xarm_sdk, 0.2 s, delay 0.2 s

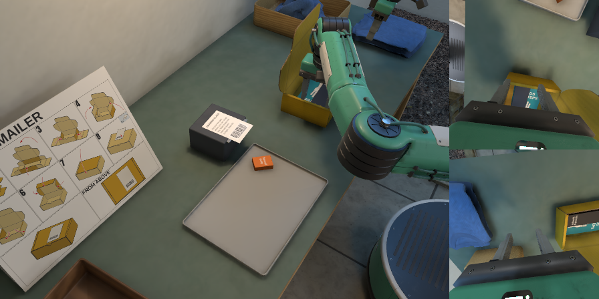R 590 -170 141, 13 2 -99, -8 100 1, 50. L 609 180 99, 1 0 -100, 99 10 1, 60. Base. Camera 335 1044 838, 37 -56 -74, -82 -57 1
right.set_servo_cartesian([589.9, -169.7, 141.1, 179.5, 7.5, -175.6])
right.set_gripper_position(389)
left.set_servo_cartesian([609.3, 180.3, 98.7, 179.4, 0.1, 95.8])
left.set_gripper_position(461)
base.move(0.0, 0.0, 0.0)

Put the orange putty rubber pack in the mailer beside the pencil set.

right.set_servo_cartesian([589.7, -169.5, 141.2, 179.5, 7.5, -175.6])
left.set_servo_cartesian([606.4, 296.4, 99.2, 179.5, -0.1, 104.9])
left.set_gripper_position(509)
